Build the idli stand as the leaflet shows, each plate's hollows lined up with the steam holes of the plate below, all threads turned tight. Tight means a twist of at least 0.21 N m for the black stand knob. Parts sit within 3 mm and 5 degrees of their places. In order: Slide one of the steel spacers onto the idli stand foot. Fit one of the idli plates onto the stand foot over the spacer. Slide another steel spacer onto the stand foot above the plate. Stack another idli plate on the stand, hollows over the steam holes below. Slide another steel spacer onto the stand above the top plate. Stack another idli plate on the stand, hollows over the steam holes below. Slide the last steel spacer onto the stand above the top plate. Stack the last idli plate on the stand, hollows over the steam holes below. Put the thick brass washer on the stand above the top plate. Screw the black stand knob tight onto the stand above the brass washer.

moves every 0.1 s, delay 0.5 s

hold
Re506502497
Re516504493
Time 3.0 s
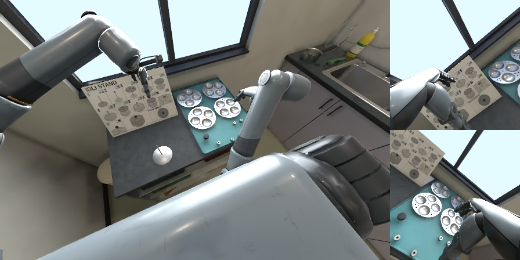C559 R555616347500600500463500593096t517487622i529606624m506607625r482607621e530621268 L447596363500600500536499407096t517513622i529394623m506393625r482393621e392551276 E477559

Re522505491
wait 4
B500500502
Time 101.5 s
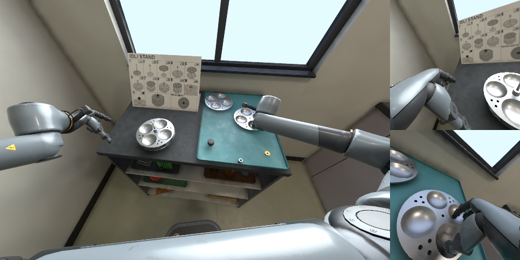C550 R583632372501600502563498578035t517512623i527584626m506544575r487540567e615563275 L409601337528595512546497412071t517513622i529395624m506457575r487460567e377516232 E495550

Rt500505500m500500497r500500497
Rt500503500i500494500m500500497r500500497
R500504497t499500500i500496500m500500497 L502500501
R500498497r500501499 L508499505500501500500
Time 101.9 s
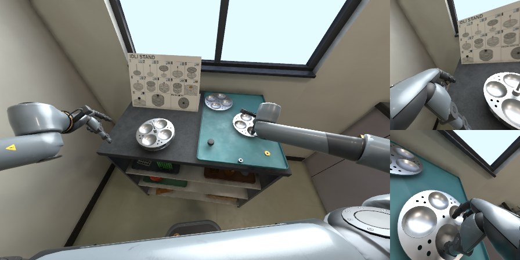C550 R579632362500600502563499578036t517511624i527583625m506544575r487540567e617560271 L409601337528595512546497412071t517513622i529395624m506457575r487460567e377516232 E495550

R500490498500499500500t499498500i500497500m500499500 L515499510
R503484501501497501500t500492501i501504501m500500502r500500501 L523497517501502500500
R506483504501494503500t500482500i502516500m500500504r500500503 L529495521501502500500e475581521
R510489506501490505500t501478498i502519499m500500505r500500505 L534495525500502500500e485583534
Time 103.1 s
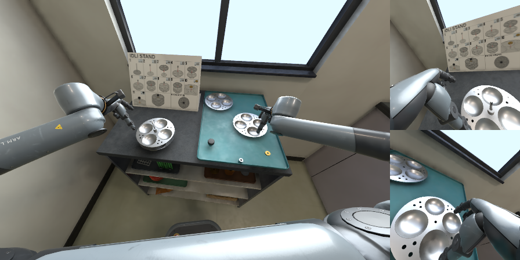C550 R584625363490600502546502589068t517489622i529603624m506544575r487540567e620550263 L433598352529595510540497409071t517513622i529395624m506457575r487460567e370559254 E495550

R513500507502489506500 L553502506501504499500e530508532
R507500504501493503500 L551504505500503500500e532507531
R502500501500497501500 L551508505500503500500e534508528
L551511506500504499500e535507525
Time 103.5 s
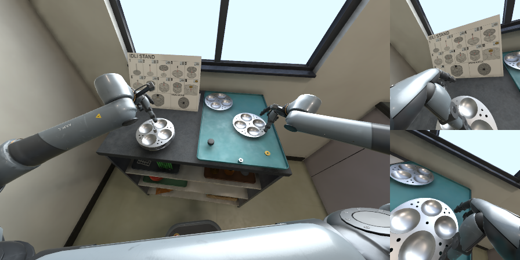C550 R591625367478597502524504597071t517487622i529605623m506544575r487540567e621546261 L455597359529595508535497407071t517513622i529395624m506457575r487460567e381570274 E495550

L551514506501504499500e536506522
L549517506501503499500
L548519506500503499500
L548521507500504500500
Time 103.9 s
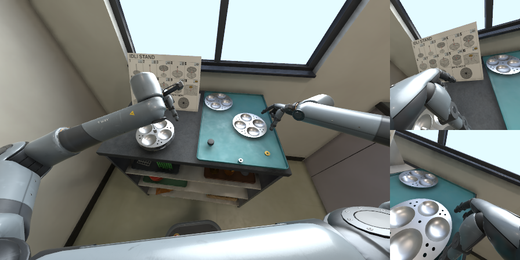C550 R596626370469595500508502600071t517487622i529605623m506544575r487540567e620546262 L478598362530595507530497405071t517513622i529395624m506457575r487460567e394574288 E495550

L548522507500504500500
L548521507501503499500e539502510
L548521507501503499500
L548521507500504499500
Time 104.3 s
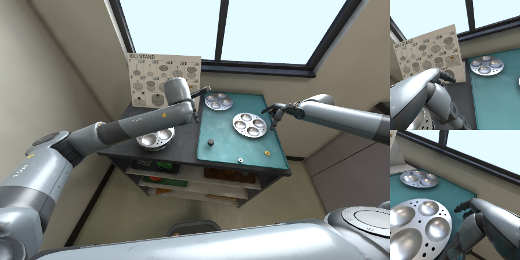C550 R596626370469595500507502600071t517487622i529605623m506544575r487540567e620546262 L497603363530595506526497403071t517513622i529395624m506457575r487460567e410577298 E495550

L548521506500504499500e543496505
L545521506501503499500e542494503
L542519507501503499500e542496499
L533515505500502499500
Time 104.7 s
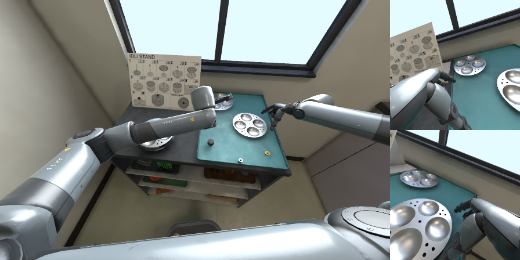C550 R596626370469595500507503600071t517487622i529605623m506544575r487540567e620546262 L521613366530595503520497402071t517513622i529395624m506457575r487460567e427579303 E495550

L523510503500501499500
L511505502
hold
L499500501
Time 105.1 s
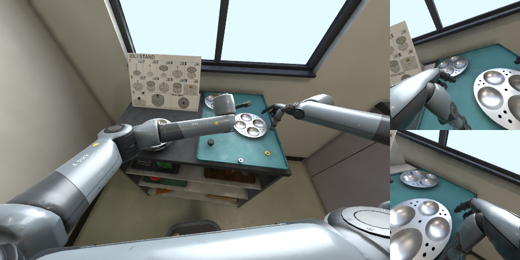C550 R596626370469595500507503600071t517487622i529605623m506544575r487540567e620546263 L541622368530595502515497401071t517513622i529395624m506457575r487460567e446578304 E495550

hold
hold
hold
R499505501 L498506500
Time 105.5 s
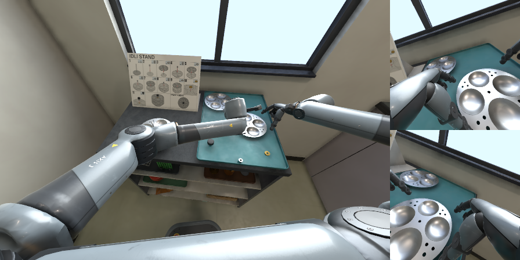C550 R596626370469595500507503600071t517487622i529605623m506544575r487540567e620546263 L552627369530595501512497401071t517513622i529395624m506457575r487460567e458577302 E495550

R498511501 L497511501
R498514501 L498514501
R499514501 L499514500
R499513500 L500513499e501501499
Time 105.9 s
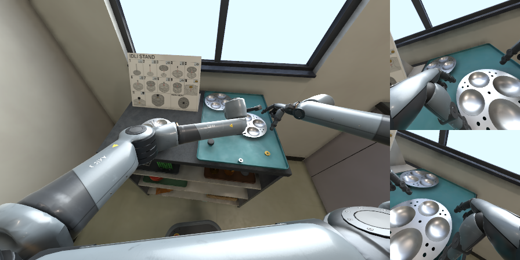C550 R596626370469595500507503600071t517487622i529605623m506544575r487540567e620546262 L552627369531595501513497401071t517513622i529395624m506457575r487460567e458577302 E495550

R500510500 L501510499e501497501
R497505500 L502506500e504495502
R494502500t500503501i499492502 L505503500t500497501i500507502e506494501
R494500500t500505502 L507503500t500495502i499509502e508494500
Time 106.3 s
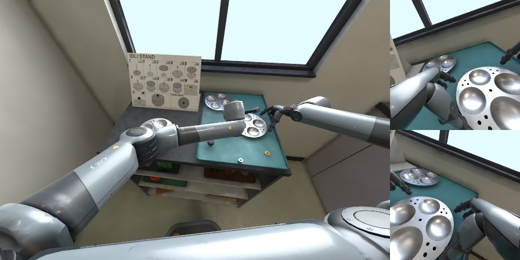C550 R596629371469595500507503600071t517487622i529605623m506544575r487540567e620548264 L552631370531595501513497401071t517513622i529395624m506457575r487460567e458579301 E495550

R496501500 L507503500i499508501e507495500
R498501500i500499500 L506504499t502494502
Rt501503501 L505504499499501500500t503496502i500504501
Rt501505502i500497501 L505504498t503492503i499507502m500500499r500500499
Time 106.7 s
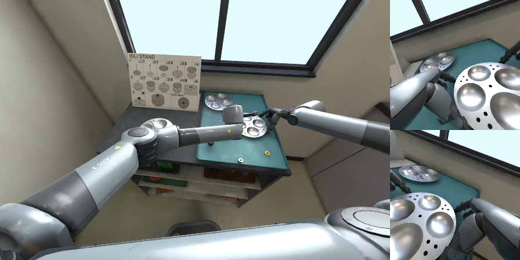C550 R596633371469595500507503600071t517487622i529605623m506544575r487540567e620551265 L552634370531595502513498401071t517513622i529394624m506457575r487460567e459578302 E495550

R499500500t501507502i499493502m500500498r500500498 L505503499m500500497r500500497e503495501
R499498501m500500497r500500497 L504501499e502492503
R499496501m500500497r500500497 L504499499t504493503m500500497r500500497e502492503
R498492501m500500497r500500497 L503494499e500490503
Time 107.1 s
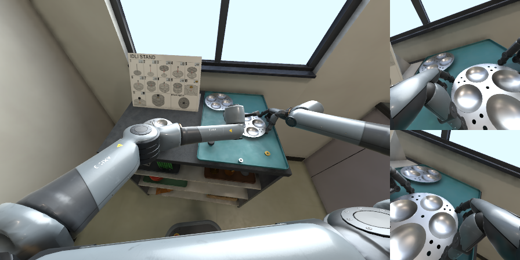C550 R594634371470595500508502600066t516489623i529601625m506544575r487540567e620551265 L553634370531595502513498401070t513514621i529398624m506457575r487460567e461576302 E495550

R497489500 L503490498m500500498r500499498e500489504
R496491500 L502491498
hold
Rm500500498r500501499
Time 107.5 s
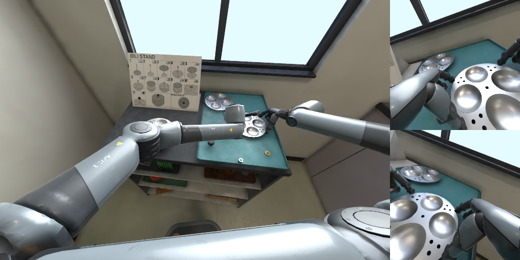C550 R594633371470595500508503600063t515492623i528600625m506544573r487541565e620551265 L554634370531595502512498401069t512513621i529398624m506456572r487460564e461574303 E495550

hold
R497498500 L503498499
R497492500 L503492498
R495484500501498500500 L502484498500499500500
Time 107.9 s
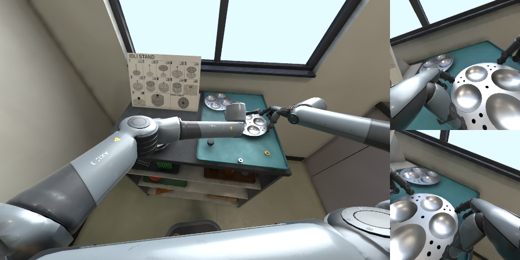C550 R594630371470595500508503600063t514492623i528600625m506544570r487541562e620549264 L554631370531595501512498401067t513511622i529399624m506456570r487459562e460570304 E495550

R492475500 L500474497500498500500
R488468500500497501500 L496466496500498499500
R479466499500496501500 L487464493500497499500e479484508
R469468497500495500500 L477467491500497500500
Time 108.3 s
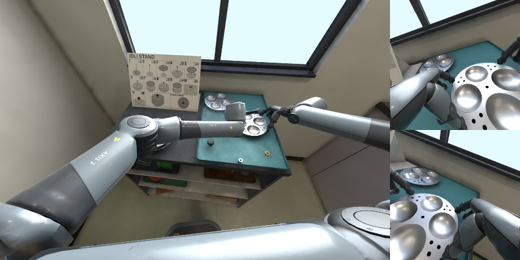C550 R594630371470595500508503600063t514492623i528600625m506544569r487541561e620549264 L553631370531595501512497401067t513511622i529399624m506456570r487459562e460570304 E495550

R460473496500495500500 L467473490500497500500
R454479495500496501500 L461478489500497500500
R451483494500496501500e498498506 L459482488499497500500e456493500
R451484493500496500500 L459483488499497500500e459492498
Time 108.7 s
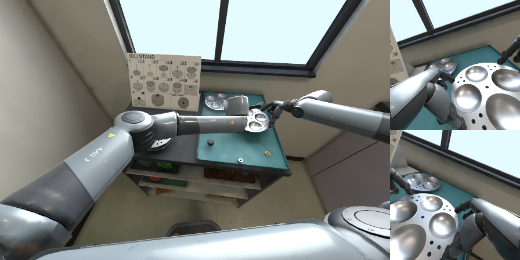C550 R592620371470595500506502600063t514492623i528600625m506544569r487541561e620544262 L552622369531595502515498401067t513511622i529399624m506456570r487459562e457567306 E495550

R451484493500496500500 L458484488500497500500e459493495
R450484493500495501500 L458484488500497500500e459494492
R450484493501495501500 L458484488499497500500e461494490
R450485493501496501500 L458485488499497500500e463493488
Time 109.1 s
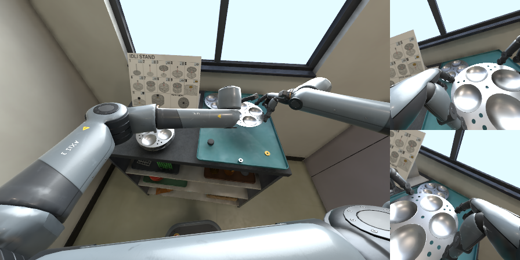C550 R578609370470595498501502600063t514492623i528600625m506544569r487541561e620541262 L538611366530595505520498402067t513511622i529399625m506456570r487459562e441563309 E495550

R450487493500496501500 L458486488500497500500e463494485
R449488493500496501500 L457487488500497500500e463493482
R449490493500496501500 L457489488500498500500e463493479
R449491492500496500500 L457491488499498500500e465492477
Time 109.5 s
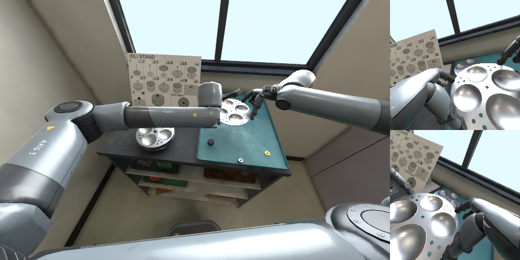C550 R559603368470595496495503600063t513492623i528600625m506544569r487541561e619542266 L520604362530595506525498403067t513511622i529399624m506456570r487459562e423560307 E495550

R448493492500496500500 L457493488499497500500
R448495492500496501500 L456495488500497501500
R448497492500495501500 L456497488500498501500
R449499492500495501500 L457498488500498500500e470490465
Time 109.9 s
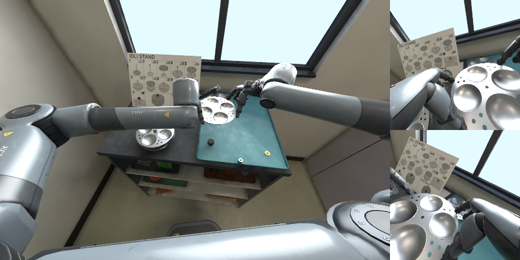C550 R542598366470595495491502600063t513492623i528600625m506544569r487541561e616547274 L503599358530595507530498405067t513511622i529399624m506456570r487459562e406557301 E495550

R449500492500496501500 L457499488500497500500e472486464
R448500492501496500500e470509528 L457501488500497500500
R449501491501496500500 L457501488500498500500t502495502m500500499
R450501492500496501500 L459500488500498500500
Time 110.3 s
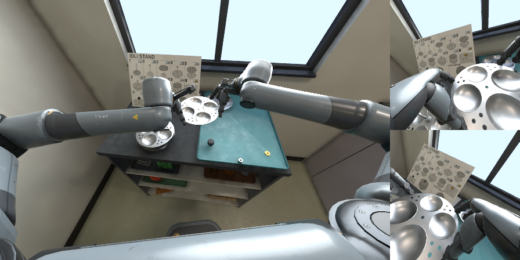C550 R522595364471595494486502599063t513492623i528600625m506544569r487541561e610553285 L483596354530595508535497406067t513511622i529399624m506456570r487459562e390555290 E495550

R454502492500497501500 L463502489500498500500
R459502493500497501500 L467502491500498500500
R462502493500497501500 L471502492500499501500
R465502493500497501500 L473502492500499501500
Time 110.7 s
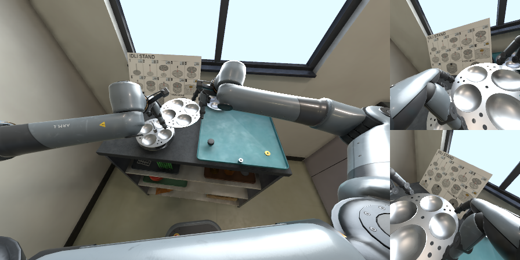C550 R499595361471595492480503598063t513492623i528600625m506544569r487541561e599559297 L461596349529595510540498408067t513511622i529399624m506456570r487459562e377549274 E495550

R471502494 L479502493
R478502495501498500500e483499507 L486501495500500500500
R487500497 L495500498
hold
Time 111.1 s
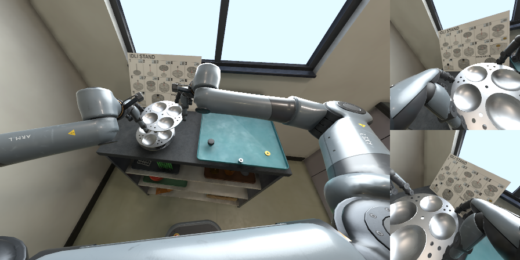C550 R483596359471595491476502597063t512492623i528599625m506544569r487541561e586562306 L445597346529595512544498410067t513511622i529399624m506456569r487459562e371543257 E495550

L504499500
hold
hold
R498504498499500501500 L504503500
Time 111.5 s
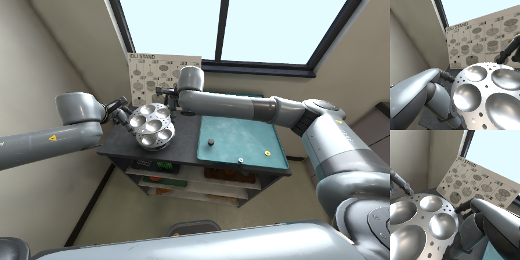C550 R470597358471595490473502596063t512492623i528599625m506544569r487541561e577564311 L432599343528595512546498411067t513511622i529398624m506456569r487459562e370537248 E495550

R499509499498500501500 L505507502499502500500
R499511500498500500500 L506509503498502500500
R499509500 L506508502
R498507498499500501500 L505507501
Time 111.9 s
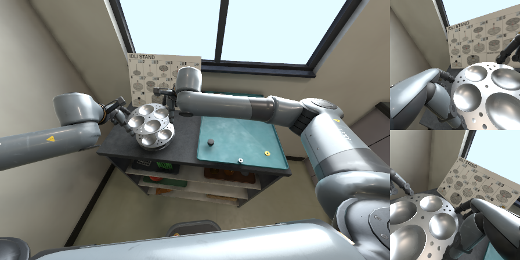C550 R469597358471595490473502596063t512492623i528599625m506544569r487541561e576563311 L431599343528595512547498412066t513511622i529398624m506456569r487459562e369537247 E495550

R497505497 L504505500500502499500
R497504497 L504503499
R497504498 L504503500500501500500
R497505498 L504504500
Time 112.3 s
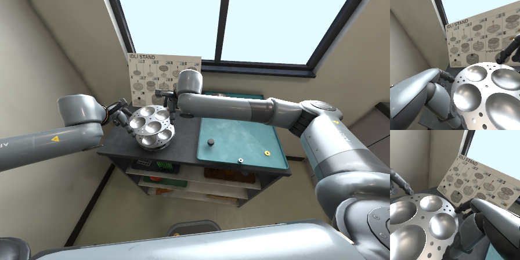C550 R469601358471595488474504596063t512492623i528599625m506544569r487541561e577565310 L432602343528596510546496411066t513511622i529398624m506456569r487459562e369539249 E495550

R497505498 L504504500
R497503498 L504503500
hold
hold
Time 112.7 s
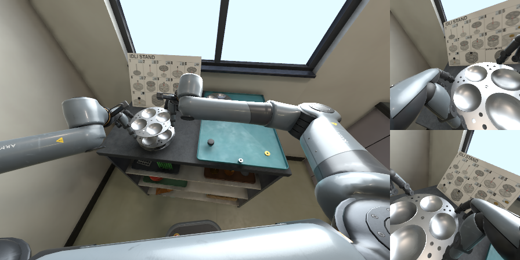C550 R470603358471595488474504596063t512491623i528599625m506544569r487541561e577566310 L432604344528595509546495411066t513511622i529398624m506456569r487459562e369540250 E495550

hold
hold
R497503498 L503502500
R497506498 L503505500
